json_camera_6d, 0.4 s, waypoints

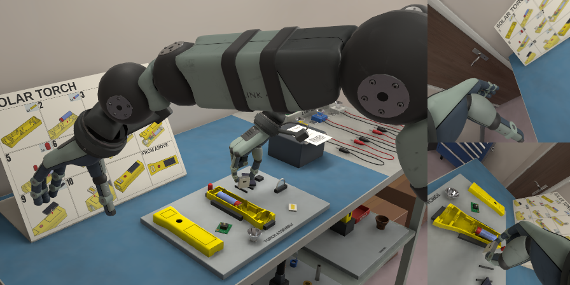R 69 78 1086, -4 90 43, -94 12 -33, 12, tips 13 23 105, 13 57 105, 6 38 52, -8 36 47. L -187 81 660, -3 91 42, 93 19 -33, 81, tips 13 10 103, 18 -89 104, 3 -89 105, -11 -90 102. Base. Camera 602, 3 -90 -43
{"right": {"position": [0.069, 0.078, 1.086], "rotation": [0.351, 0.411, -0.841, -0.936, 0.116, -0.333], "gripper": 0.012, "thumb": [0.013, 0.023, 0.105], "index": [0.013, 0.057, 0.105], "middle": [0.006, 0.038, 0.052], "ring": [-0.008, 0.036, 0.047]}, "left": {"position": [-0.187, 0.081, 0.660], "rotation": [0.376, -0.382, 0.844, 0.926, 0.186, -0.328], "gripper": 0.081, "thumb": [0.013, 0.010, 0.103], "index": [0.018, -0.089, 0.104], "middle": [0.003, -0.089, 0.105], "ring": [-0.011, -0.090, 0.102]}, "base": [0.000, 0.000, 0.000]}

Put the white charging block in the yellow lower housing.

{"right": {"position": [0.027, 0.077, 1.087], "rotation": [0.601, 0.357, -0.715, -0.799, 0.230, -0.556], "gripper": 0.000, "thumb": [0.014, 0.032, 0.102], "index": [0.014, 0.047, 0.103], "middle": [0.006, 0.037, 0.053], "ring": [-0.008, 0.035, 0.047]}, "left": {"position": [-0.188, 0.081, 0.659], "rotation": [0.376, -0.383, 0.844, 0.926, 0.187, -0.328], "gripper": 0.081, "thumb": [0.013, 0.010, 0.103], "index": [0.018, -0.089, 0.104], "middle": [0.003, -0.089, 0.105], "ring": [-0.011, -0.090, 0.102]}, "base": [0.000, 0.000, 0.000]}
